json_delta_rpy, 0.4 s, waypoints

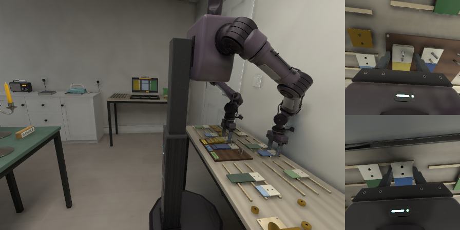R 493 -81 21, 0 0 -100, 1 -100 0, 55. L 273 93 39, 0 0 -100, 1 -100 0, 67. Base. Camera -266 -824 478, 16 95 -28, 99 -15 4

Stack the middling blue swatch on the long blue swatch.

{"right": {"position": {"x": -0.5, "y": -0.3, "z": 13.0}, "rotation": {"roll": 0.2, "pitch": -0.4, "yaw": 0.0}, "grip": 0.41}, "left": {"position": {"x": 1.6, "y": 1.7, "z": 13.0}, "grip": 0.63}}
